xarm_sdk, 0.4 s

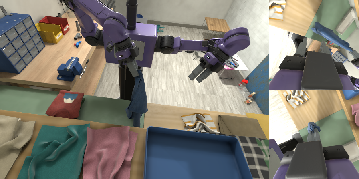R 455 72 1261, 23 45 -87, 95 -29 10, 3. L 417 355 1240, 17 -42 -89, 32 -83 46, 49. Base. Camera 913 91 1686, -65 -2 -76, -11 99 6
right.set_servo_cartesian([454.5, 72.2, 1260.6, 173.1, -29.4, 76.7])
right.set_gripper_position(24)
left.set_servo_cartesian([417.3, 355.1, 1239.6, 152.9, -0.2, 21.5])
left.set_gripper_position(443)
base.move(0.0, 0.0, 0.0)

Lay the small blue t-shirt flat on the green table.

right.set_servo_cartesian([454.2, 68.2, 1262.5, 174.3, -27.0, 76.2])
right.set_gripper_position(22)
left.set_servo_cartesian([409.2, 363.0, 1202.7, 146.7, -9.1, 5.1])
